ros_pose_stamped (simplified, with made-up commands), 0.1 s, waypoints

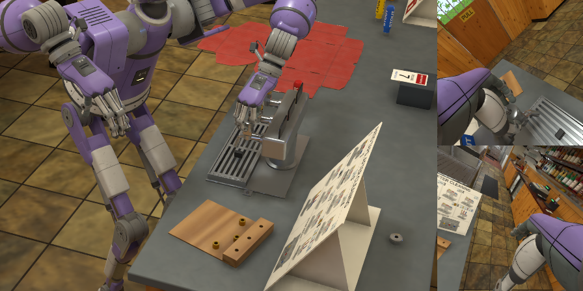R 522 -452 424, 12 7 -99, 98 13 12, 96, tips 15 -12 123, 21 106 124, 4 106 125, -13 107 122. L 441 50 179, -2 1 -100, -19 98 1, 33, tips 15 -23 125, 24 -71 126, 6 -71 125, -10 -40 66. Base. Camera 1568 -1139 1212, -60 57 -56, 67 74 4
right_pose: {position: {x: 0.5223, y: -0.4524, z: 0.4245}, orientation: {x: 0.658, y: 0.750, z: 0.065, w: 0.020}}
right_gripper: {position: 0.0960}
right_thumb: {thumb_x: 0.0150, thumb_y: -0.0121, thumb_z: 0.1231}
right_index: {index_x: 0.0211, index_y: 0.1057, index_z: 0.1242}
right_middle: {middle_x: 0.0040, middle_y: 0.1064, middle_z: 0.1253}
right_ring: {ring_x: -0.0125, ring_y: 0.1067, ring_z: 0.1216}
left_pose: {position: {x: 0.4412, y: 0.0503, z: 0.1786}, orientation: {x: 0.095, y: -0.995, z: -0.006, w: 0.008}}
left_gripper: {position: 0.0332}
left_thumb: {thumb_x: 0.0151, thumb_y: -0.0227, thumb_z: 0.1247}
left_index: {index_x: 0.0240, index_y: -0.0707, index_z: 0.1255}
left_middle: {middle_x: 0.0062, middle_y: -0.0712, middle_z: 0.1250}
left_ring: {ring_x: -0.0098, ring_y: -0.0402, ring_z: 0.0657}
base: {forward: 0.0000, left: 0.0000, turn_left: 0.000}

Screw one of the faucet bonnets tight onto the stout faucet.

right_pose: {position: {x: 0.5227, y: -0.4529, z: 0.4241}, orientation: {x: 0.658, y: 0.750, z: 0.065, w: 0.020}}
left_pose: {position: {x: 0.4408, y: 0.0489, z: 0.1794}, orientation: {x: 0.250, y: -0.968, z: -0.003, w: 0.005}}
left_gripper: {position: 0.0327}
left_thumb: {thumb_x: 0.0155, thumb_y: -0.0237, thumb_z: 0.1247}
left_index: {index_x: 0.0240, index_y: -0.0702, index_z: 0.1255}
left_ring: {ring_x: -0.0098, ring_y: -0.0399, ring_z: 0.0650}
base: {forward: 0.0005, left: 0.0003, turn_left: 0.000}
